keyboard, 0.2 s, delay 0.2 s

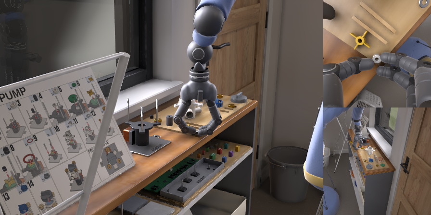R 115 557 1414, 0 100 0, 100 0 3, 7, tips 0 -17 159, 15 15 160, -15 9 160. Camera 1427, 0 32 95, 100 0 0

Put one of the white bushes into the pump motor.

> r6 s1 x7
